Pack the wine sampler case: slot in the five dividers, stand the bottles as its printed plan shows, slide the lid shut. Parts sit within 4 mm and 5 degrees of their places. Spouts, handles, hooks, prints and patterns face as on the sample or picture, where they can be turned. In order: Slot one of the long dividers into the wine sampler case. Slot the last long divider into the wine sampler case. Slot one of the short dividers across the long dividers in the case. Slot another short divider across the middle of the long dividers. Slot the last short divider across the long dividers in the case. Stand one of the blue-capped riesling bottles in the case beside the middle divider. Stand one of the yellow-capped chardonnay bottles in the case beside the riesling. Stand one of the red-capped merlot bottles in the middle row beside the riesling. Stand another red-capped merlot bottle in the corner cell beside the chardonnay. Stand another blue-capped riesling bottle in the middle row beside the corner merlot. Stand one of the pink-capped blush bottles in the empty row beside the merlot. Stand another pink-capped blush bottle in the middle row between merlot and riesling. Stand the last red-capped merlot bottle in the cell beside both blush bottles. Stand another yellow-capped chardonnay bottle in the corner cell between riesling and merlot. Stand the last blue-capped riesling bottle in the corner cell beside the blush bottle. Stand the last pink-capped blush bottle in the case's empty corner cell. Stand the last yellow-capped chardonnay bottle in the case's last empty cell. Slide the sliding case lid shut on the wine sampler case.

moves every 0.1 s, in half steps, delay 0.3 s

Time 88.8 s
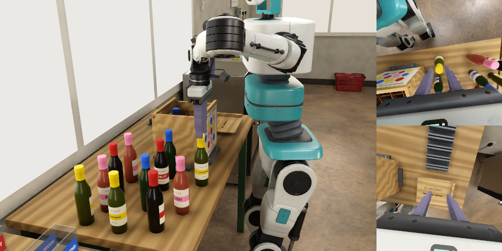C520 R525598685500600500530500595050e594551704 L507611525500600500469500405036e519523453

hold
hold
L499498502500500500464
hold
L500500500
hold
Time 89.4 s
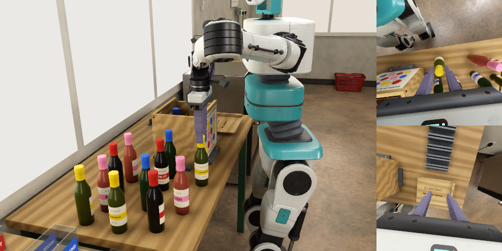C520 R525598685500600500530500595050e594551704 L507614525501600500470500405036e518524454

hold
hold
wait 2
L500486500
L500468500
L499442502e515468497
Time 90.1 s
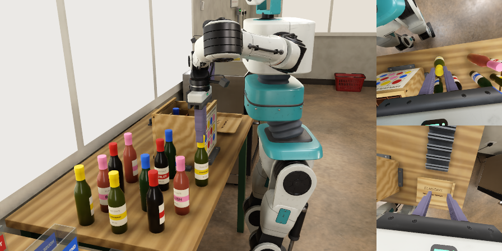C520 R525598685500600500531500595050e594551704 L507614525500600500470500405026e518524454

L499420502
L495404509
L494400515
L491400523e506452517
L487402530e501450526
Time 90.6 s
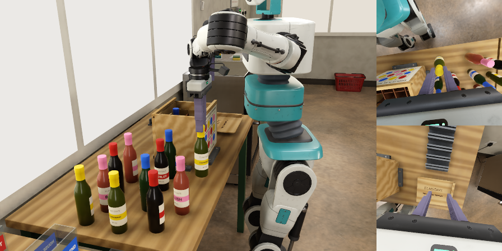C520 R525598685500600500531500595050e594551704 L507599525501600500470500405026e522516453

L485404533501500503500e498454531
L484406535e496456535
L481412544e491456546
L475422557e484456558
L467438571e474462571
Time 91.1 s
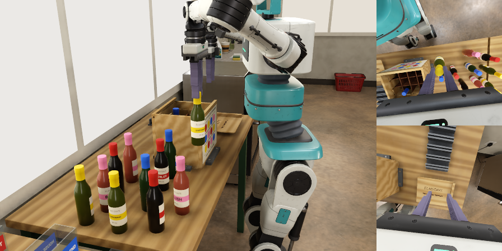C520 R525598685500600500530500595050e594551704 L504572532500600500470500405026e522503461

L463456583e470468582
L462478589e467480587
L459490592e468490590
L457496593e470496594
L457500593e476500595
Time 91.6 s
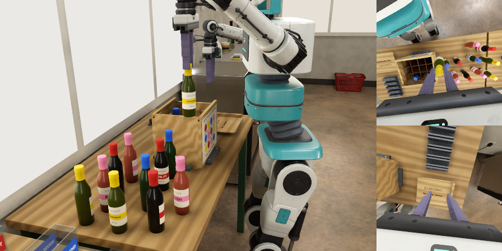C520 R525598685500600500530500595050e594551704 L495554551500600500470500405026e514494482

L458500591e481504595
L460500588e486510594
L467504571e491512578
L476506553e496512558
L484514530e495512532
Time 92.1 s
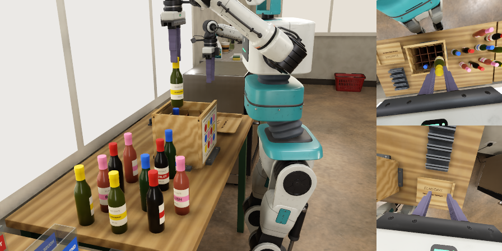C520 R525598685500600500530500595050e594551704 L484554577501600500470500405026e508495509

L493520512e494510510
L496516502e496506500
L498510499e497502498
Le498500499
L501500498
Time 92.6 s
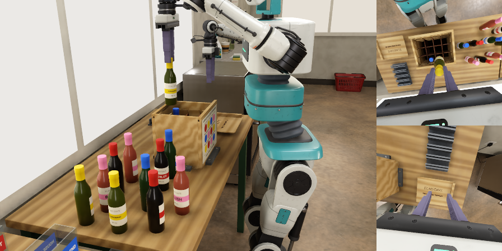C520 R525598685500600500530500595050e594551704 L479558588500600500470500405026e506498518

hold
hold
L500512500
L498532499
L499552497
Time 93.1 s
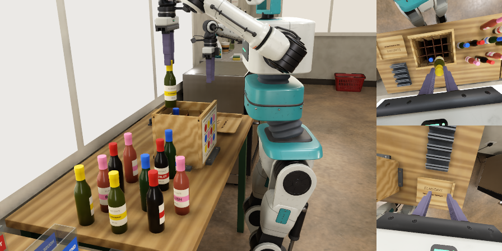C520 R525598685500600500530500595050e594551704 L479559587500600500470500405026e506498517

L501562498
L501560498
L500552500e491518499
L500550500e492516502
L502556501e489520503
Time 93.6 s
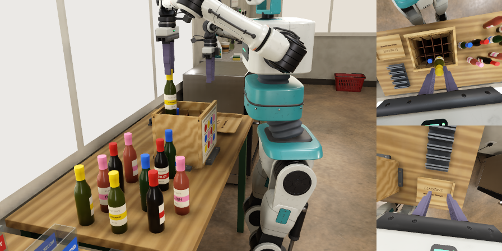C520 R525598685500600500530500595050e594551704 L479572587500600500470500405026e503503515

L500570500e486528504
L500582500e485536505
L500586500e484538507
L500582500e486536508
L501568498e489532510
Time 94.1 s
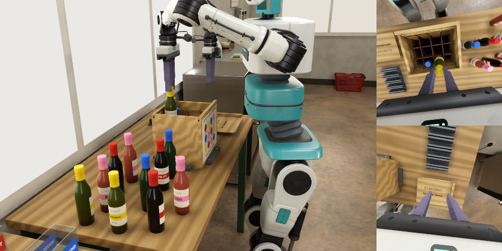C520 R525598685500600500530500595050e594552704 L479590587500600500470500405026e499510516

L501550498e493524508
L500534500
L500524500
L500512500
L500502500
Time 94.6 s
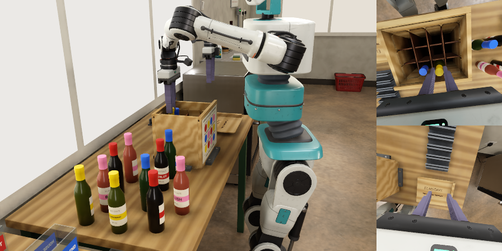C520 R525598685500600500531500595050e594551704 L479609587500600500469500405026e497518518

hold
hold
L500500500500500500510
L500500500500500500507
hold
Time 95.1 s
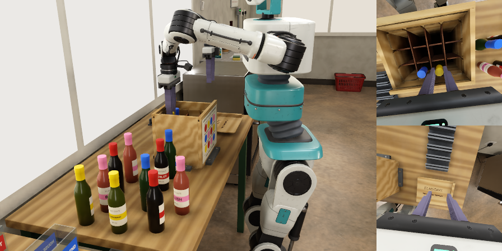C520 R525598685500600500530500595050e594551704 L479612587500600500470500405026e496519518

hold
hold
hold
L500492500
L500478500
L500458493
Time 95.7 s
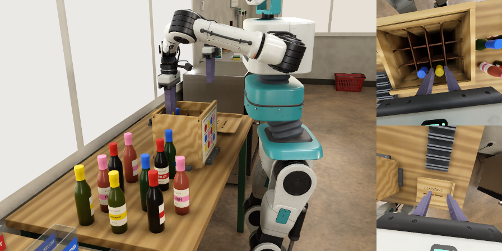C520 R525598685500600500530500595050e594551704 L479612587500600500469500405033e496519518

L499442478
L496446456500500500503
L493468426
L491488404501500498507e510482413
L490498394
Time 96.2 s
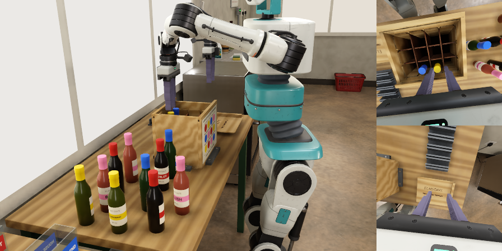C520 R525598685500600500530500595050e594551704 L478600582499600500469500405033e498513512

L490500392498500499503
L490502392
L489502393498500499503
L490502392e535502416
L491504393498500499503e541504419
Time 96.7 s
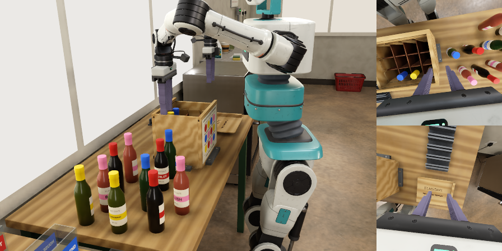C520 R525598685500600500531500595050e594551704 L476599553500600500469500405043e502512485

L490506394e541512422
L490514406e536518435
L492526428e527518454
L496530456
L499522483
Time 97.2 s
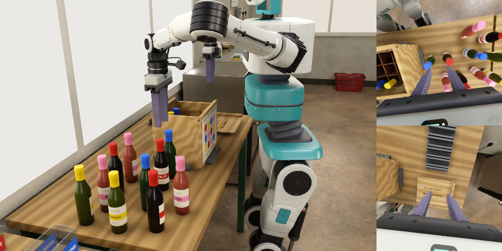C520 R525598685500600500531500595050e594551704 L473601524500600501469501405049e513515463

L499512495499500502500
hold
hold
hold
hold
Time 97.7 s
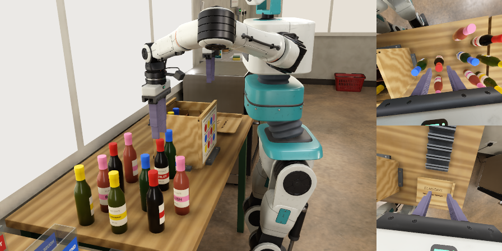C520 R525598685500600500531500595050e594551704 L473606518500600500469500405049e515517459

L501508503500500500496
L501518503500500500490
L502526501
L500532500500500500487
L500528500
L500520500
L501510498
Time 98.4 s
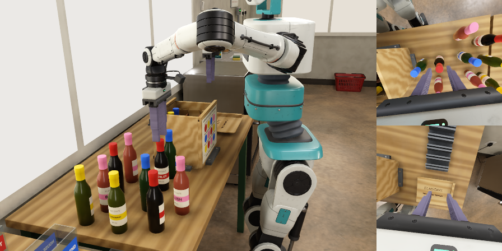C520 R525598685500600500530500595050e594551704 L473610518500600500469500405037e514520460

hold
L500500500
L499500502500500500464
hold
hold
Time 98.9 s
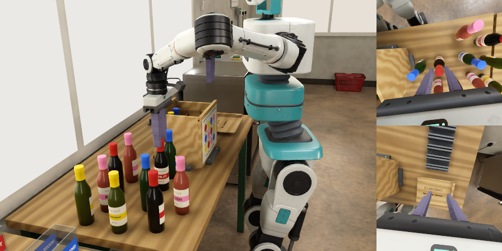C520 R525598685500600500530500595050e594551704 L473614518500600500469500405036e513521460

hold
hold
hold
L501484498
L501466498
L499436502e513470498
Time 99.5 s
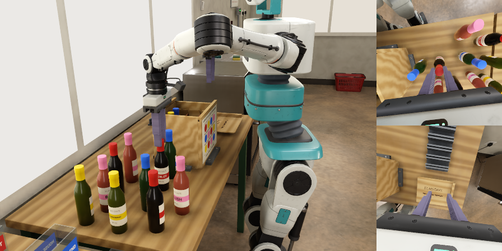C520 R525598685500600500530500595050e594551704 L473614519500600500469500405026e513521460

L499412502e517462499
L499398502e520462498
L500394500e522460499
L500392500
L501394505
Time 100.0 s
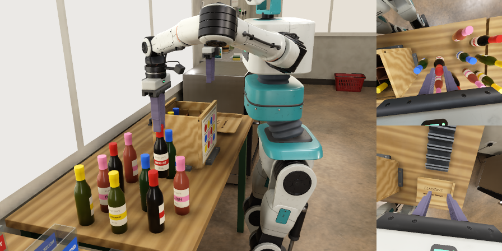C520 R525598685500600500531500595050e594551704 L473595518500600500469500405026e517514459

L505398519
L511404537e503456530
L517420559e498454543
L524436577e490458552
L527452588e485462561
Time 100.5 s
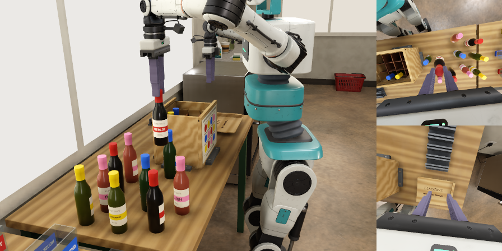C520 R525598685500600500531500595050e594551704 L474567523500600500469500405026e520503463

L529466596e485466565
L530478599e484472570
L531488602e486476575
L531494602e486480578
L532498600e488484579
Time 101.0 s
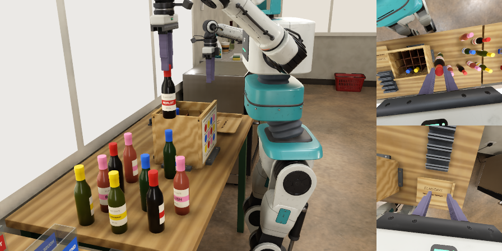C520 R525598685500600500530500595050e594551704 L481555547500600500469500405026e516493481

L532498600e491486583
L532498600e496490586
L531498602e501494589
L528498598e505498586
L526500582e506502573
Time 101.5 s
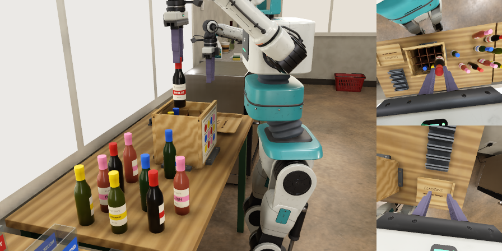C520 R525598685500600500530500595050e594551704 L490554576500600499469500405026e513488504

L519504562e504504556
L511514537e502506532
L505520515
L501518503
L500510500
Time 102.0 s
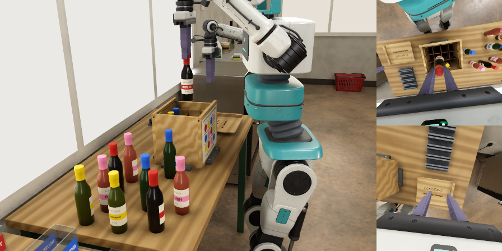C520 R525598685500600500530500595050e594551704 L496556596500600500469500405026e514489523

hold
hold
hold
L498510499
L500526500
L500546500
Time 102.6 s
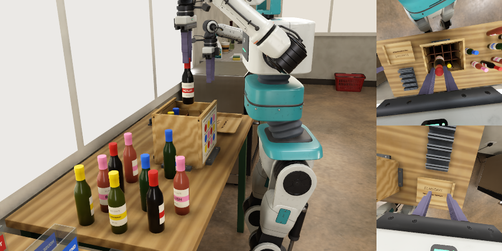C520 R525598685500600500531500595050e594551704 L496559596500600500469500405026e513490523

L500556500
L500554500e489514503
L500548500e491512504
L501544498e491514504
L500544500e490516506
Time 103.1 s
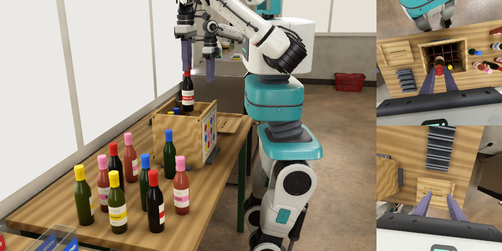C520 R525598685500600500531500595050e594551704 L496570596500600500469500405026e510494523

L500554500e489518507
L500564500e487522511
L501572498e486526512
L501574498e485530514
L501574498e486532515
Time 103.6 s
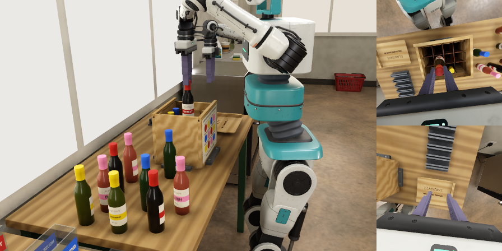C520 R525598685500600500531500595050e594551704 L496585596500600500469500405026e507499525

L500570500e488532516
L500556500e489526514
L500540500e494518510
L500528500
L500520500
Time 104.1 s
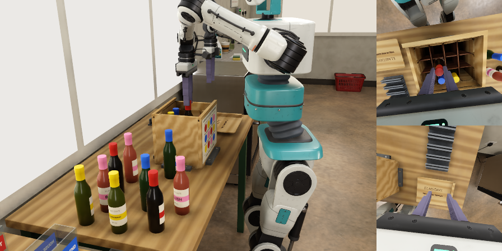C520 R525598685500600500531500595050e594551704 L496606596500600500469500405026e503507529

L500508500
hold
hold
L500502500500500500510
L500502500500500500507
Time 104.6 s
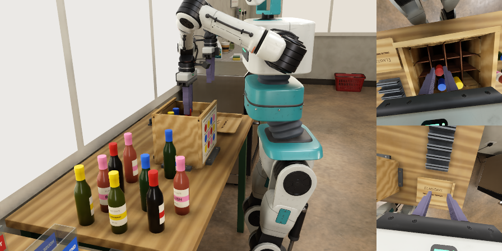C520 R525598685500600500531500595050e594552704 L496612596500600500469500405026e503509530

hold
hold
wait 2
L500492500
L500476500
L497458494
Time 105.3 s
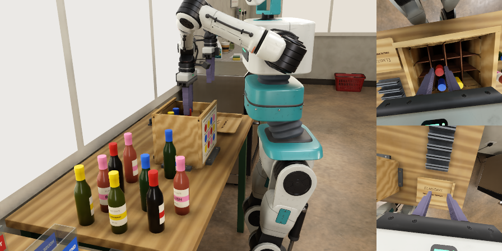C520 R525598685500600500531500595050e594552704 L496612596500600500469500405033e503510530

L489442484
L476446465501498498503
L457466442500494500500e499480443
L444486425498488499504e495488437
L438496417498486499500e494498431
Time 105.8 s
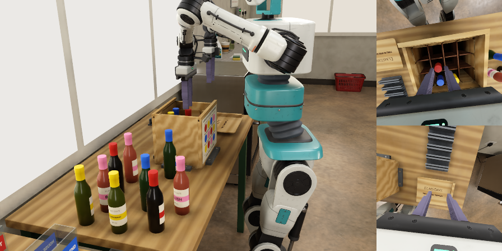C520 R525598685500600500530500595050e594552704 L494602594500600500469500405033e503504523

L437502414500486500500e495504430
L438502412500486500500e497506433
L435500413500484500504e500508437
L435500413499484502500e501510443
L435502413497486501500e503512448
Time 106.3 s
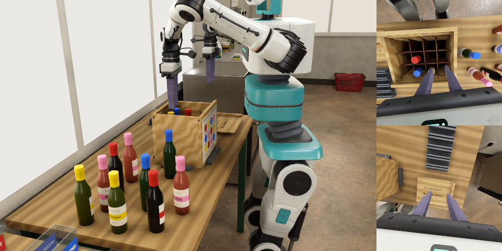C520 R525598685500600500530500595050e594552704 L478599572500600501481501402037e502504504

L437502414498486499500e502514453
L437500414500484500504e503514455
L437502414499484502500e505514461
L436502416499486502500e499528462
L435500413500486500500e496538463
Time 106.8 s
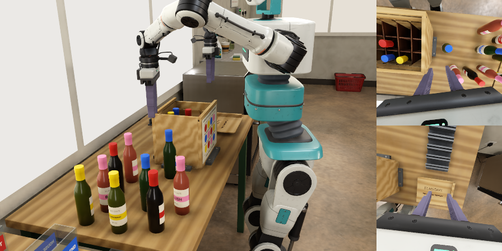C520 R525598685500600500531500595050e594551704 L461599547501600500495500400045e503507489

L435504413500486500504
L437506414499486502500
L444514425497490501500
L456524444e491538495
L472528465499500502500e492534493
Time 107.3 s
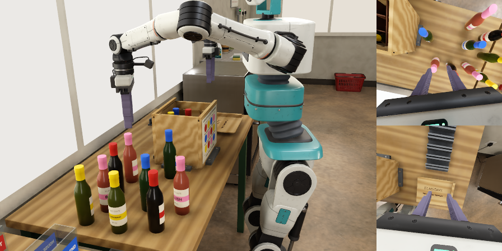C520 R525598685500600500531500595050e594552704 L443600523501600501509501400049e503516480

L489522484e497520494
L497512498
hold
hold
hold
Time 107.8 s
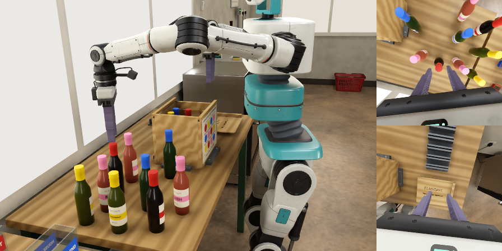C520 R525598685500600500530500595050e594551704 L435605512500600500512500401049e501523479

L499508502500500500496
L501516503500500500490
L501526503
L499530502500500500487
L500528500
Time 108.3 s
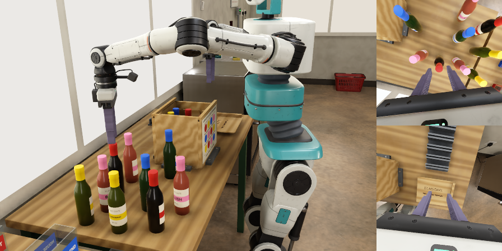C520 R525598685500600500531500595050e594551704 L435608512500600500512500401049e500524479

L500520500
L500510500
hold
hold
L500500500500500500464
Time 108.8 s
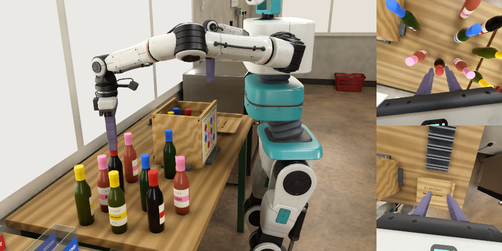C520 R525598685500600500531500595050e594551704 L435614512500600500512500401036e500527480

hold
hold
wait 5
L500484500
L500466500
L499436502499502502500
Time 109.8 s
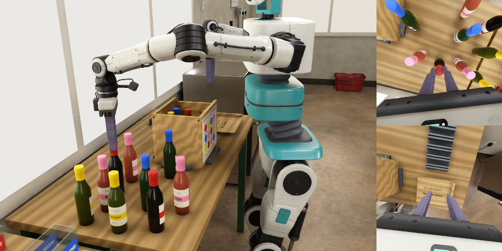C520 R525598685500600500530500595050e594551704 L435614512500600500512500401026e500527480

L500412500499506502500
L500396500502508501500
L501392503502510501500e509454508
L503394506500512500500e511452516
L508396514500514500500e510456518
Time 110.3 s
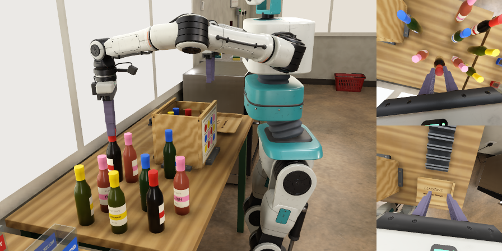C520 R525598685500600500531500595050e594551704 L435595512500600500508500400026e502519479

L512410519500512500500e510462515
L515428523499508502500
L510454518499506502500
L508474514500504500500
L510476515501504498500
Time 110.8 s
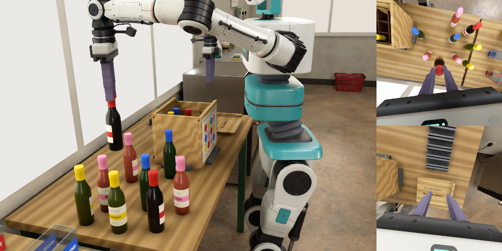C520 R525598685500600500531500595050e594551704 L437570516500600500498500400026e505508483

L516468524500504500500
L528454542500508500500
L541448561500510500500
L549458575500512500500
L554472581500512500500e512472523
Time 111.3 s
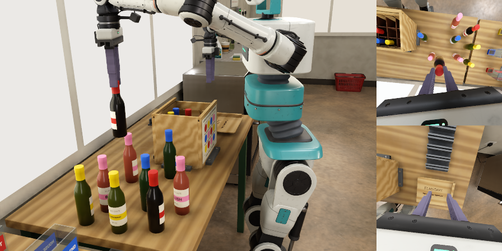C520 R525598685500600500530500595050e594551704 L442561523500600500492500400026e506504486

L558484587500512500500e511474525
L559492588500512500500e504480528
L558498590501514498500e504484533
L558500590503514499500
L558498587500512500500
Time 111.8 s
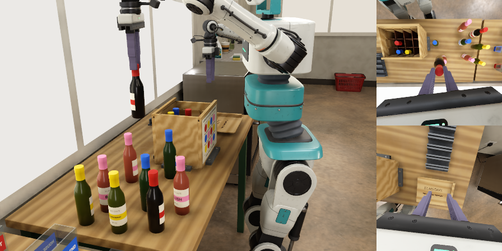C520 R525598685500600500531500595050e594551704 L456554546500600499481499402026e508497493

L555496584500510500500
L546500571500508500500
L536504556
L523512532e502498520
L511520513e500500504
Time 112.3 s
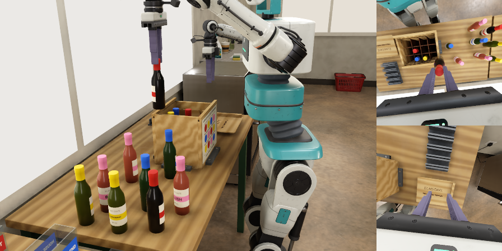C520 R525598685500600500531500595050e594551704 L471554569500600499470499405026e508494504

L502518504e498504499
L498510499e498504499
L498504499e498502499
L500500500
hold
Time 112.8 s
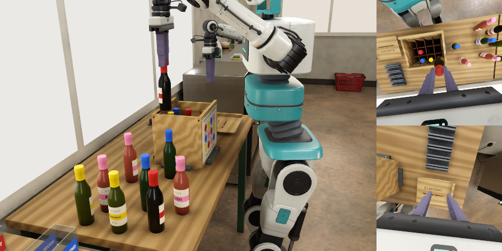C520 R525598685500600500530500595050e594552704 L474559574500600500470500405026e508494507

hold
L501510498
L503524499
L502544501
L500556500
L500556500e490516497
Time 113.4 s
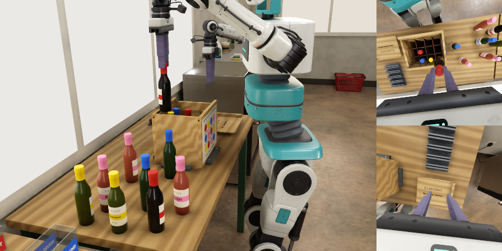C520 R525598685500600500530500595050e594551704 L475561574500600500470500405026e507495506

L500548500e491514499
L500544500e491514499
L500542500e491516499
L501552498e488520500
L500564500e487524502
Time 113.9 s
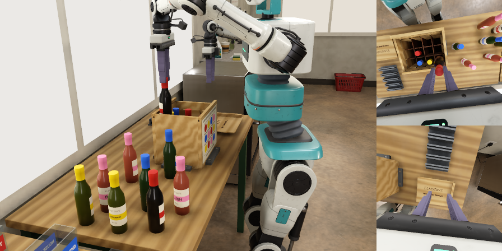C520 R525598685500600500531500595050e594551704 L475576574500600500470500405026e504500505

L502572501e484530504
L500576500e484532507
L500574500e486530508
L501570498e486530508
L501554498e489526507
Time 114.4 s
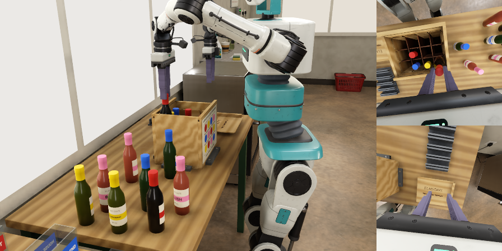C520 R525598685500600500531500595050e594551704 L475593574500600500470500405026e500507506

L500540500e492520505
L500528500e495514504
L500518500e496510502
L500510500e499504502
Le499500502
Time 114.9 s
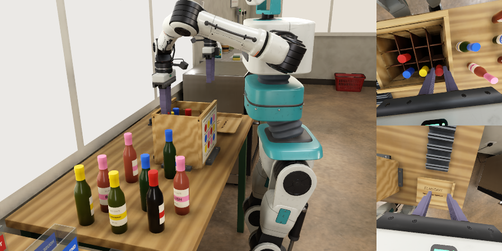C520 R525598685500600500530500595050e594552704 L475610574500600500470500405026e497514508

hold
hold
L500500500500500500510
L500500500500500500507
hold
